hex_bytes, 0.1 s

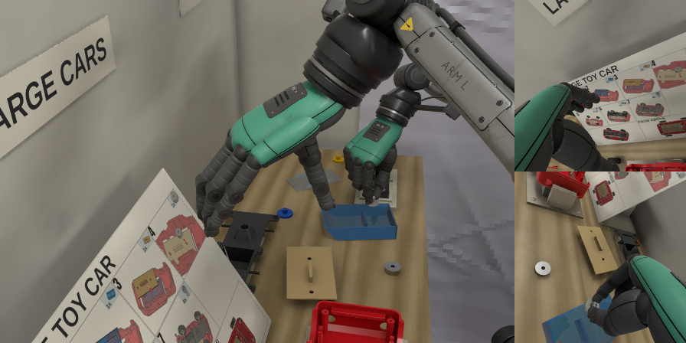R 192 558 881, -1 100 -1, -76 -1 -65, 0, tips 15 35 124, 16 55 126, 7 44 66, -10 41 59, -22 41 54. L 3 314 481, 0 100 0, 99 0 15, 96, tips 15 12 123, 21 -106 124, 4 -106 125, -13 -107 122, -28 -104 102. Base. Camera 654, -1 50 87, 100 3 0

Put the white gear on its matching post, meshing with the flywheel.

78D7798007FB8088DAFFF800800800800800800800800800800800800800800800800800800800800800000800800800800800800800800800800800800800800800800800800
